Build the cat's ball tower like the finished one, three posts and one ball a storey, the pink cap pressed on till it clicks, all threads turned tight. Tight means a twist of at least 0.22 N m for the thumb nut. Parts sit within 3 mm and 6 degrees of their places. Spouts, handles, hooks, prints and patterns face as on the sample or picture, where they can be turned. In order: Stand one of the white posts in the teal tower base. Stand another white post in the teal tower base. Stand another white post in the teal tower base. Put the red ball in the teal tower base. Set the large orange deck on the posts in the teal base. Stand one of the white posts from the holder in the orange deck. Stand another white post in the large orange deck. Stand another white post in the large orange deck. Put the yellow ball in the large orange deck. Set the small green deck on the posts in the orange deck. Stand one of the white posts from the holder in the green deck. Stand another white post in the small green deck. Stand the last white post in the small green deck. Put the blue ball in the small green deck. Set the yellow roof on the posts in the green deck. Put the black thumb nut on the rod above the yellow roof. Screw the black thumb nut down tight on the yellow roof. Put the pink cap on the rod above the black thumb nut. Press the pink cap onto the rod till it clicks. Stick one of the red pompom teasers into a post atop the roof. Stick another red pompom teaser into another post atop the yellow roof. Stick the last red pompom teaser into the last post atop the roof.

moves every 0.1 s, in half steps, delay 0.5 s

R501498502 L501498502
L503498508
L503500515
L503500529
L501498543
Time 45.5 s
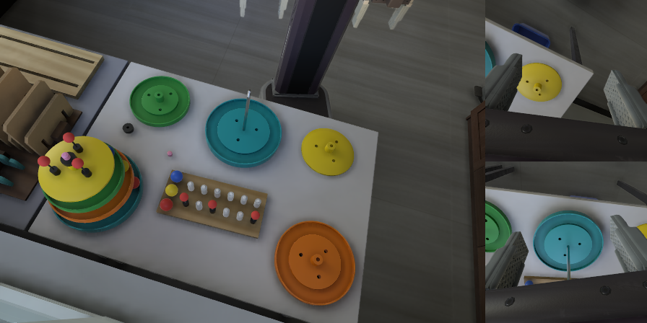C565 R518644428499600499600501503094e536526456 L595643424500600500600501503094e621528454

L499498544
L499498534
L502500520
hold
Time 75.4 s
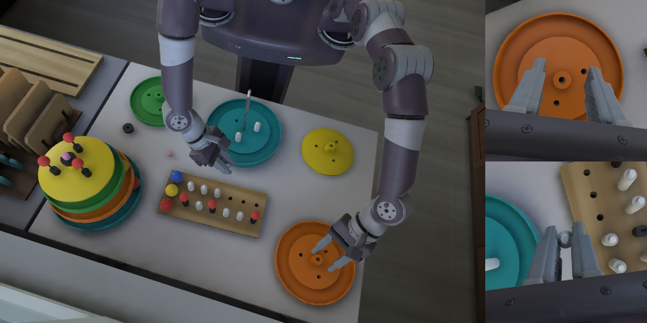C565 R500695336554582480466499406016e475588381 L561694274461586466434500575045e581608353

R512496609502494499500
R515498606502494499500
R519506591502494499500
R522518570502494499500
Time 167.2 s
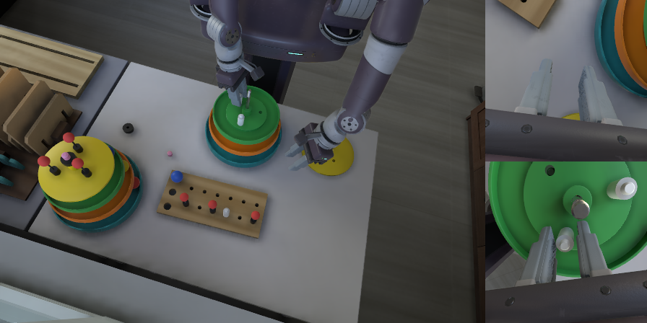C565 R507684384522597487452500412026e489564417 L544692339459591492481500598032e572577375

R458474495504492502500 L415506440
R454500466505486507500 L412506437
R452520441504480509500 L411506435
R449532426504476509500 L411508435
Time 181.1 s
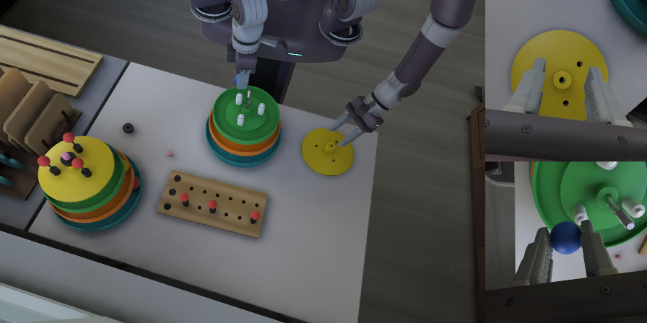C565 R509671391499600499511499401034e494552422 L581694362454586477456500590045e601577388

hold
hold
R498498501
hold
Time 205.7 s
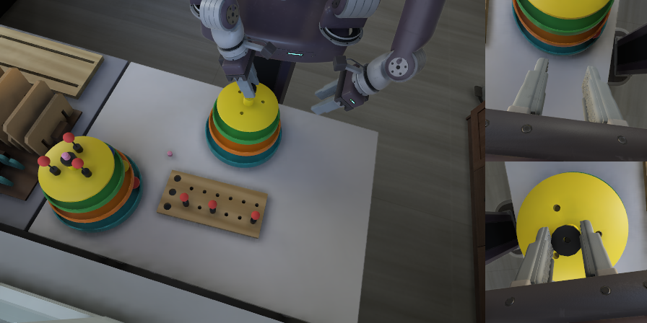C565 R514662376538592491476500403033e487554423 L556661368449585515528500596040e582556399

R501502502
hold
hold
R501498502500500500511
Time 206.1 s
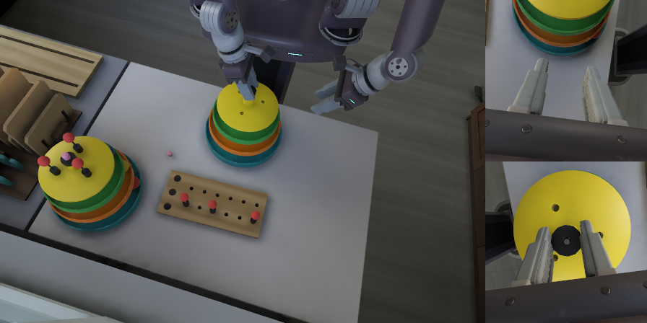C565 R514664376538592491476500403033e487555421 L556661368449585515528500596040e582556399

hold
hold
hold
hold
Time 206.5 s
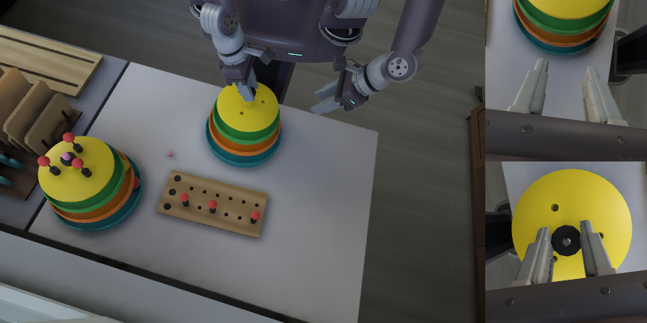C565 R514665376538592491476500403033e487555420 L556661368449585515528500596040e582556399

R498500501499500503500
R498500501501500509500
R498500504504500517500
R498500504506500523500
R495502503508500529500
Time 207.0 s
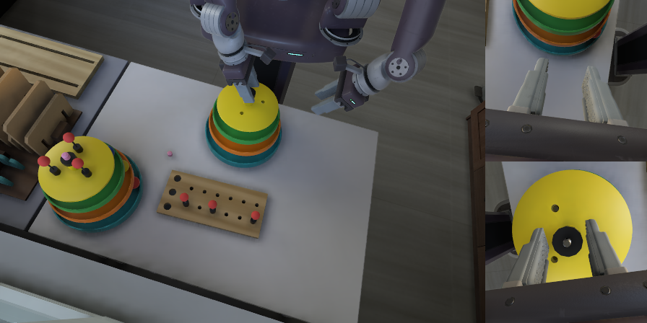C565 R514665376538592491476500403044e487555420 L556661368449585515528500596040e582556399

R494502502507500531500
R494504502507500531500
R494504502506500530500
R496502501503500522500
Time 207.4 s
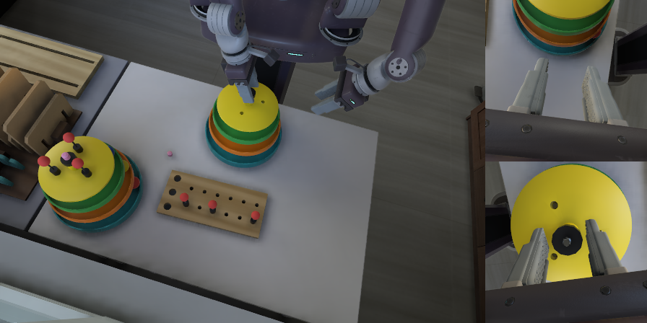C565 R513665376530595493476500403044e489554420 L556661368449585515528500596040e582556399

R497500502502496513500
R497500502502462506500
R498500501501420502500
R501500502500396500500
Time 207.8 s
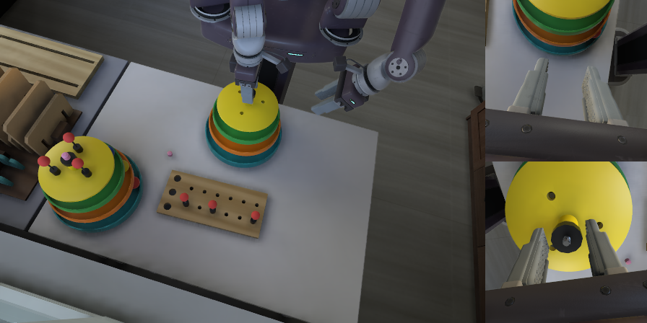C565 R513666376509600498476501403044e493553417 L556661368449585515528500596040e582556399

R499498503499392498500
R499498503501392497500
R499498503502392499500
R498500501500392500500
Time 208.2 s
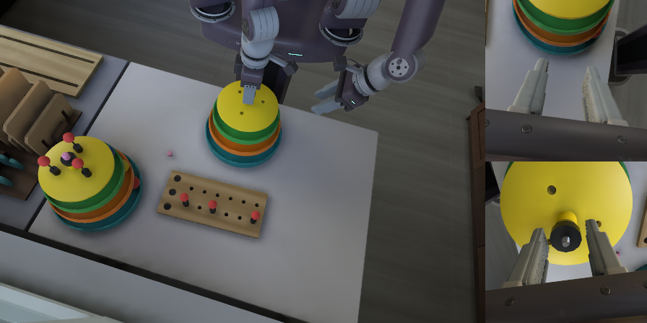C565 R512667376500600500494500400044e496554416 L556661368449585515528500596040e582556399

R498500501499392498500
R499498503501392497500
R499498503502392499500
R498498501500390500500
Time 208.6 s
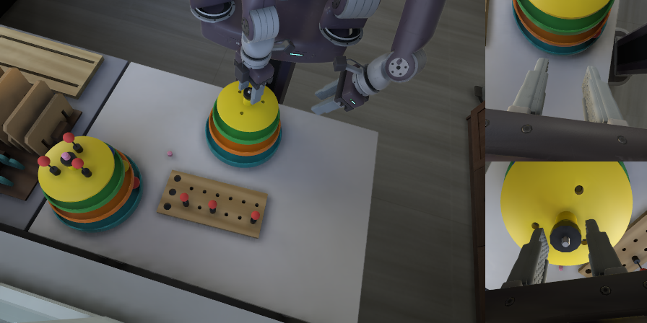C565 R512667376500600500566500425044e496554416 L556661368449585515528500596040e582556399

R498500501500390500500
R499498503499392498500
R499498503502392499500
R499498503500392500500
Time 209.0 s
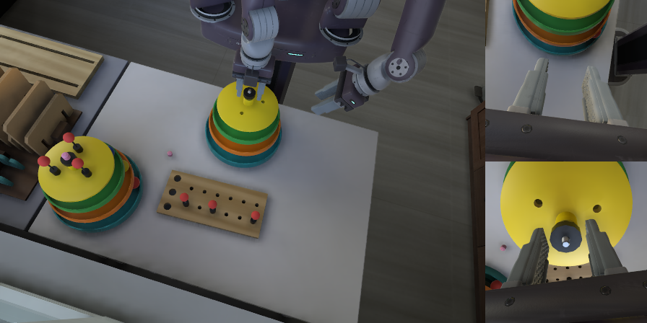C565 R512667376501600500600499494044e496554416 L556661368449585515528500596040e582556399

R498500501500392500500
R498500501501392497500
R498498501502390499500
R499498503500390500500
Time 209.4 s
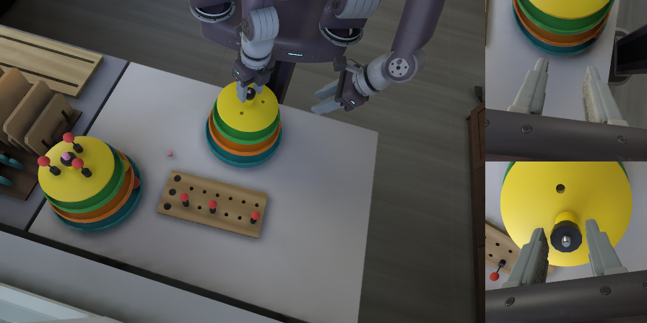C565 R512667376500600500575500566044e496554416 L556661368449585515528500596040e582556399

R501498502499392498500
R499500503501392497500
R498500501499392498500
R498498501500392500500
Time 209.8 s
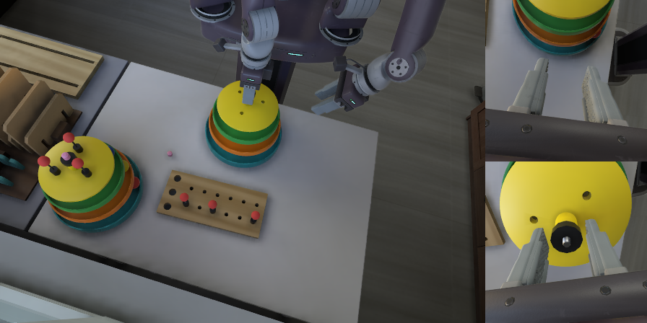C565 R512667376500600501506499600044e496555416 L556661368449585515528500596040e582556399

R499498503500396500500
R499498503500430500500
hold
hold
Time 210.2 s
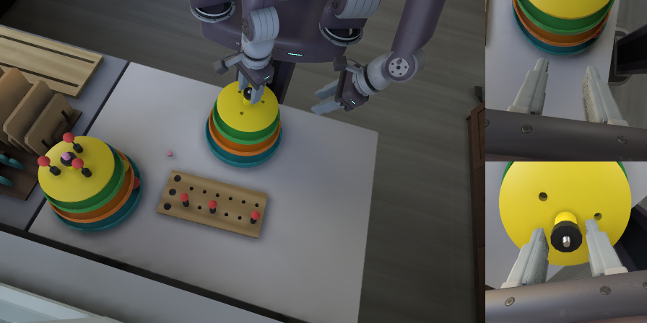C565 R512667376500600501434500575044e496555416 L556661368449585515528500596040e582556399

R500500500499500498478
hold
R498498501500500500500
hold
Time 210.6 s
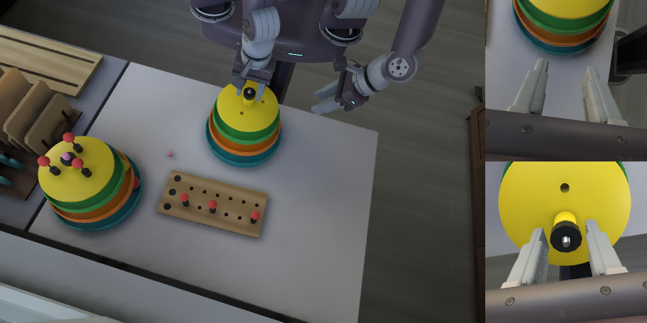C565 R512667376499600500403499524044e496555416 L556661368449585515528500596040e582556399

R498498501500506500500
R498498501500540500500
R498498501500578500500
R499498503500600500500
R499500503498606501500
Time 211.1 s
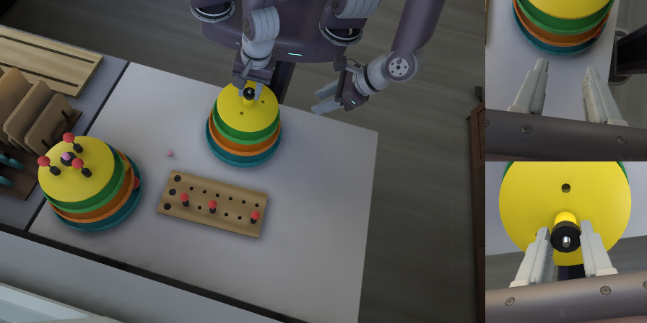C565 R512667376500600500403500524033e496555416 L556661368449585515528500596040e582556399

R499500503499608503500
R498500501501606502500
R500500500500606500500
R500498500500606500500
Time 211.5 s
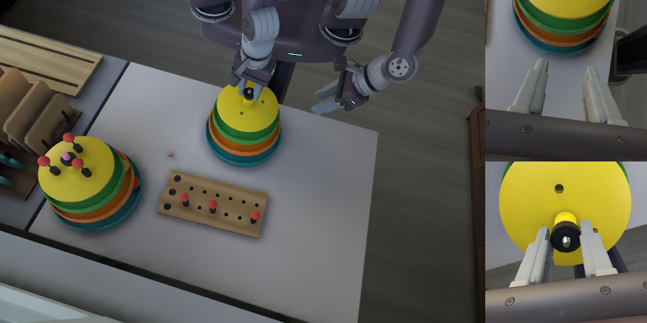C565 R512667376500600500413500549033e496555416 L556661368449585515528500596040e582556399

R500498500501608502500
R500498500499608503500
R500498500498606501500
R500500500498606501500
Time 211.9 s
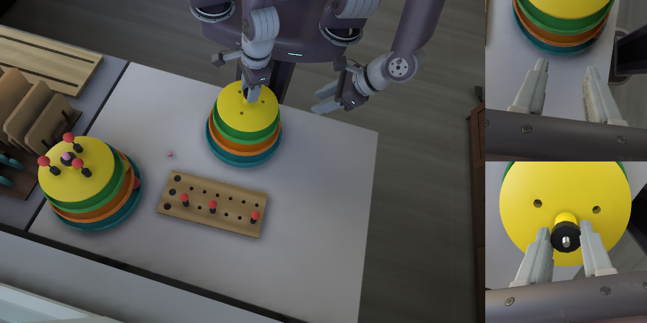C565 R512667376500600500472500596033e496555416 L556661368449585515528500596040e582556399

R500500500498606501500
R500500500498606501500
R500498500498608501500
R500498500499608503500
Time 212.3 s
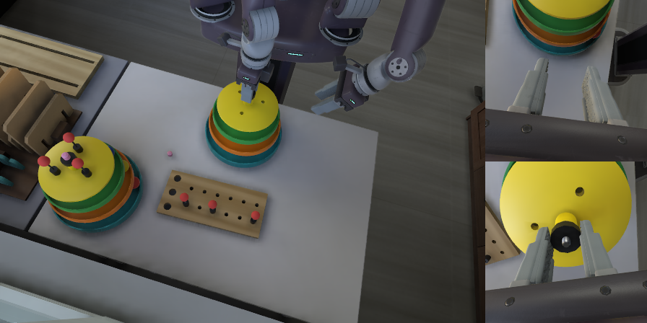C565 R512667376500600500547500588033e496555416 L556661368449585515528500596040e582556399

R500498500499606503500
R500498500499606503500e504496495 Le500502500
R498500501499606503500
R498500501499606503500
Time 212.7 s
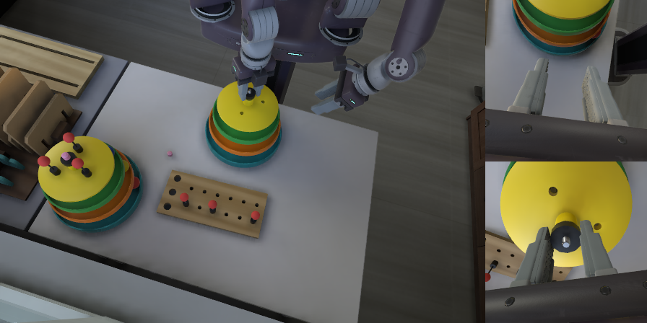C565 R512667376501600500595499531033e496555416 L556661368449585515528500596040e582556399

R498500501499606503500
R498500501499608503500
R498500501501608502500
R498498501501606502500
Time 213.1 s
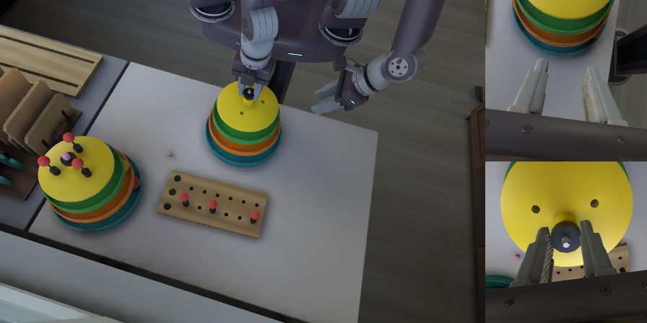C565 R512667376501600500590499456033e496555416 L556661368449585515528500596040e582556399

R498498501501606502500
R498500501500608500500
R498500501498608501500
R498500501499602503500
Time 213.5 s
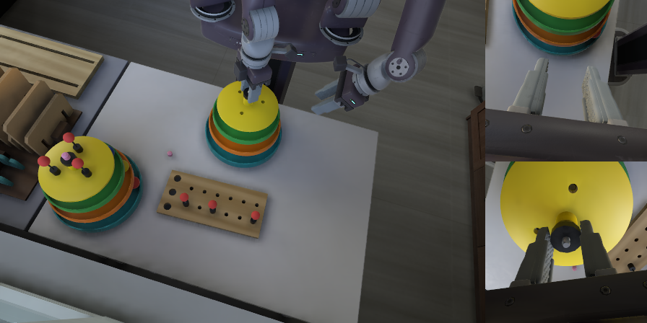C565 R512667376500600500534500406033e496554416 L556661368449585515528500596040e582556399

R498498501500568500500
R498498501500528500500
hold
hold
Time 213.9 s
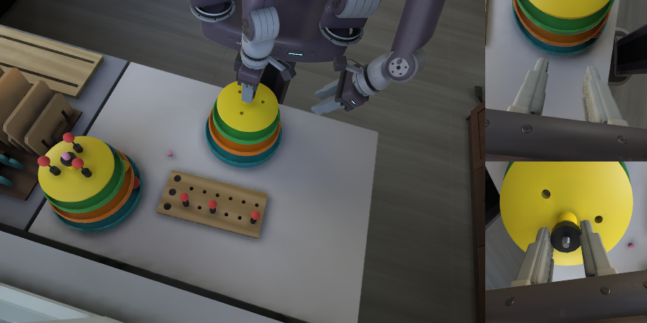C565 R512667376500600500459500409033e496554416 L556661368449585515528500596040e582556399

R498498501498500501510
hold
R499500503500494500500
R499500503502458499500
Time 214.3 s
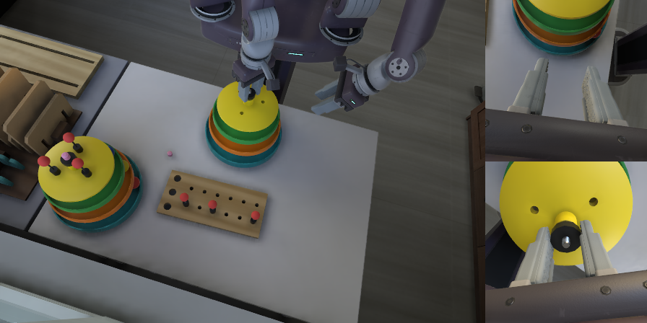C565 R512667376500600500420500440033e496555416 L556661368449585515528500596040e582556399

R499500503502416499500
R499498503500394500500
R499498503499388498500
R498498501499386498500
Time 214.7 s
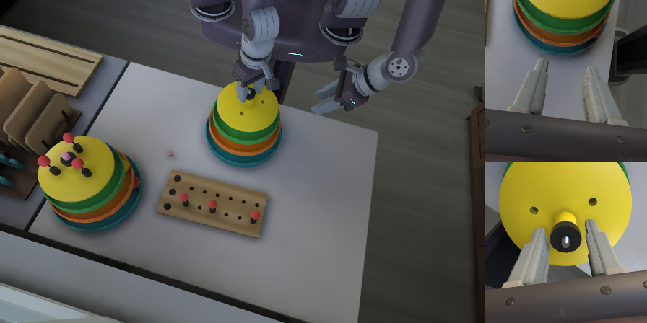C565 R512667376500600500420500440043e496554416 L556661368449585515528500596040e582556399

R498498501502386499500
R500498500502386499500
R501500502502386499500
R499500503499388498500
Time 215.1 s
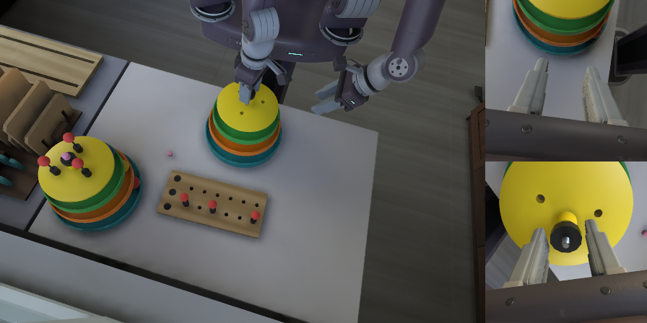C565 R512667376500600500458500409043e496555416 L556661368449585515528500596040e582556399

R499498503499388498500
R498498501500386500500
R498498501502386499500
R499498503502386499500
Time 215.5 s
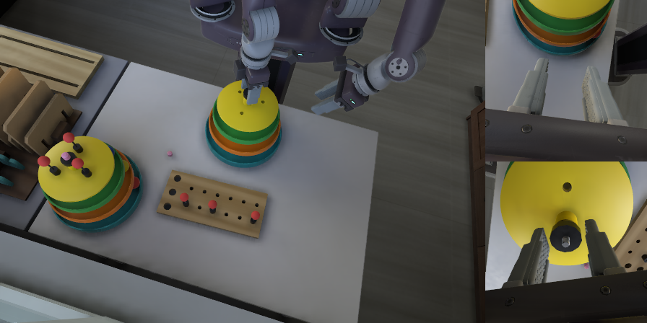C565 R512667376500600500538500408043e496555416 L556661368449585515528500596040e582556399

R499498503501386497500
R499500503499386498500
R498500501500388500500
R498498501500386500500
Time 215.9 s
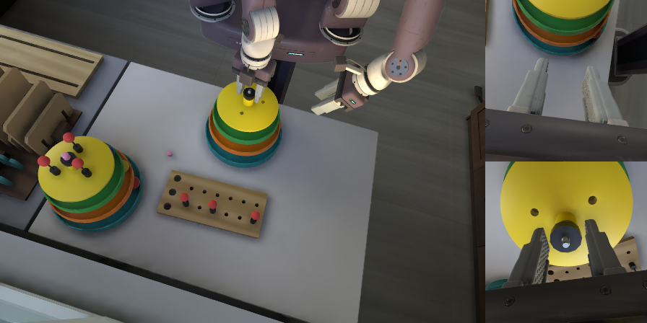C565 R512667376500600500594500465043e496555416 L556661368449585515528500596040e582556399

R500498500500386500500
R499498503500386500500
R499500503502388499500
R499500503501388497500
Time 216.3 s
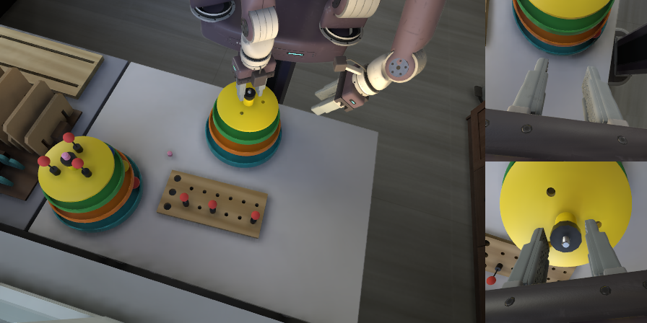C565 R512667376501600500590499544043e496555416 L556661368449585515528500596040e582556399

R498498501501386497500
R498498501499386498500
R498498501500386500500
R499500503500386500500
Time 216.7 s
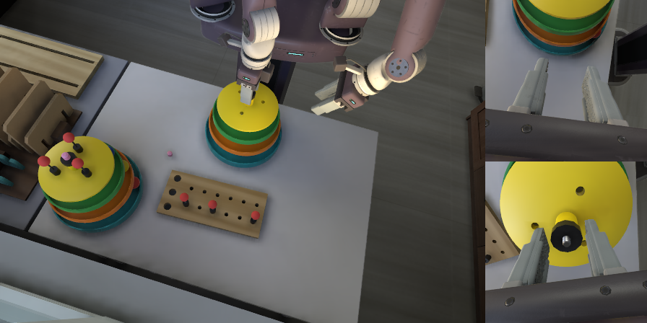C565 R512667376500600500528500596043e496555416 L556661368449585515528500596040e582556399

R499498503499388498500
R499498503501388497500
R498498501502392499500
R500500500500428500500
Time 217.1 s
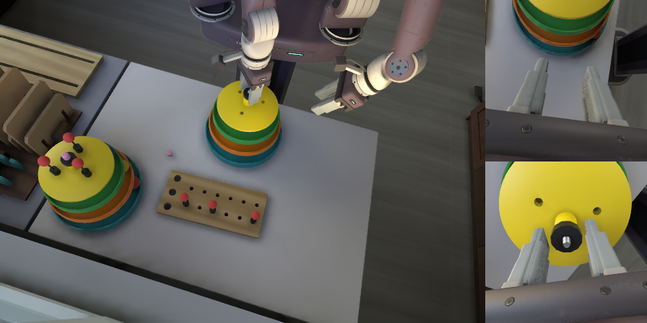C565 R512667376500600500450500586043e496555416 L556661368449585515528500596040e582556399

R501500502500470500500
R499498503
R498498501499500498479
hold
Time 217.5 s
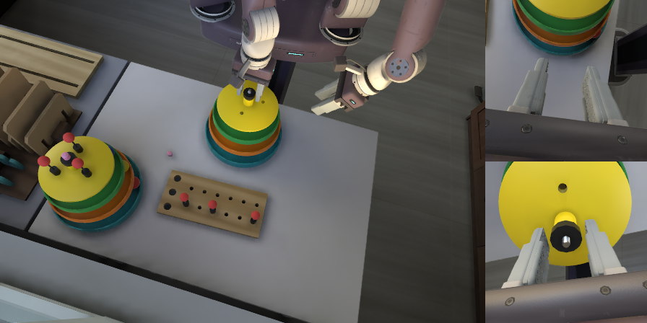C565 R512667376500600500403500522043e496555416 L556661368449585515528500596040e582556399

hold
hold
R499500503500506500500
R499500503500542500500
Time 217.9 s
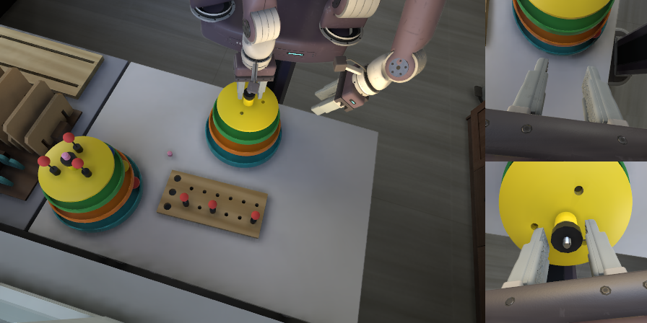C565 R513667376499600501401500490043e496555416 L556661368449585515528500596040e582556399

R499500503500584500500
R499500503499608503500
R499500503499612503500
R499500503499614503500
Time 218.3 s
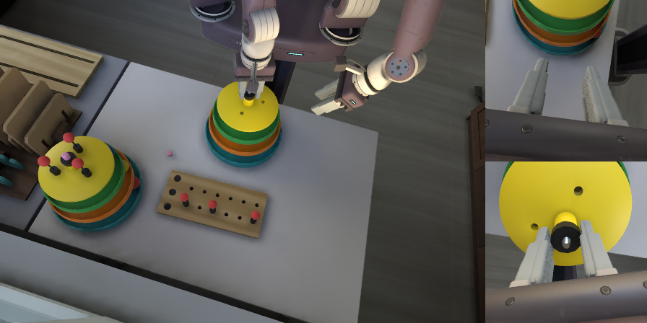C565 R512667376500600500400500490033e496555416 L556661368449585515528500596040e582556399

R499500503501614502500
R501500502501614502500e503496493 Le500502500
R501500502501614502500
R501500502501614502500
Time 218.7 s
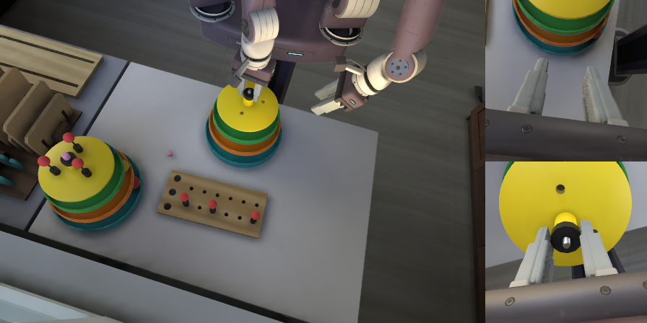C565 R512667376500600500412500548033e496555416 L556661368449585515528500596040e582556399

R501500502501614502500
R501500502501612502500
R501500502500612500500
R501500502498614501500
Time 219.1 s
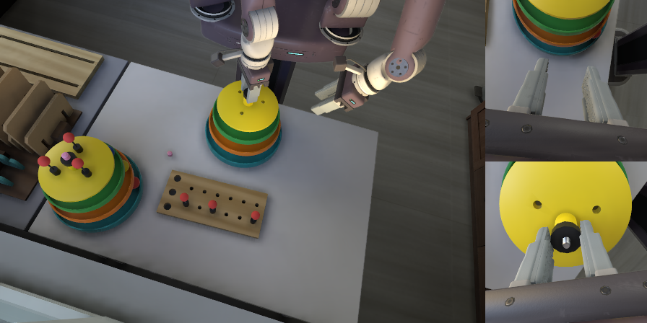C565 R512667376500600500475500597033e496555416 L556661368449585515528500596040e581556399

R500500500498614501500
R500500500498614501500
R500500500498614501500
R500500500499614503500
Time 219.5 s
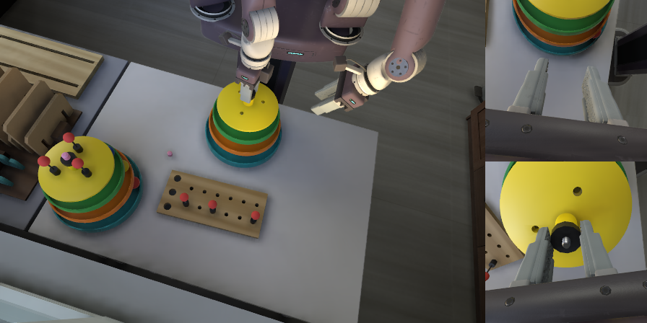C565 R512667376500600500553500585033e496555416 L556661368449585515528500596040e581556399

R500500500499614503500
R500500500499614503500
R500500500499614503500
R498500501499612503500
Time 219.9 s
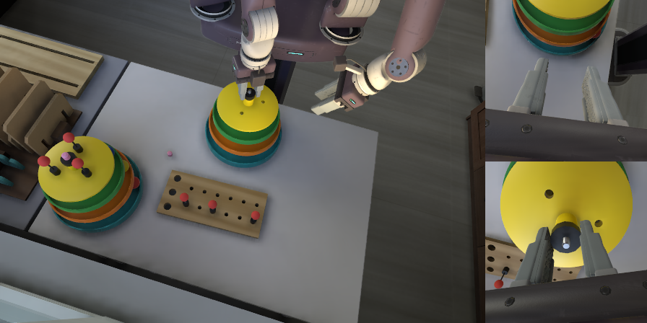C565 R512667377501600500598499518033e496555416 L556661368449585515528500596040e581556399

R498500501499612503500
R498500501501614502500
R498500501500614500500
R498500501500614500500
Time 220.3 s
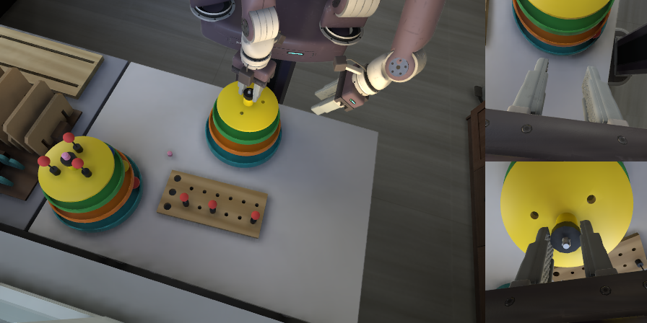C565 R513667376500600500580500440033e496555416 L556661368449585515528500596040e582556399

R498500501501614502500
R498500501499614503500
R498498501499610503500
R498498501498574501500
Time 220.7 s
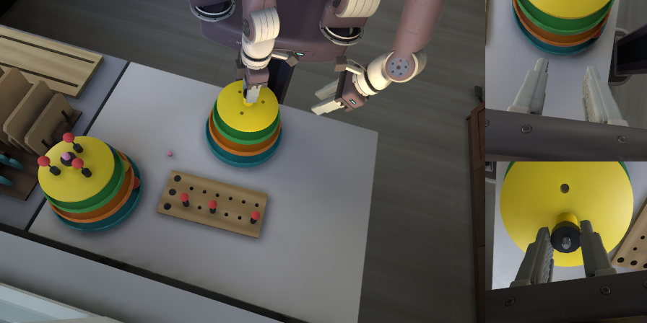C565 R513667376500600500512500401033e496555416 L556661368449585515528500596040e582556399

hold
hold
R499498503500500500500
hold
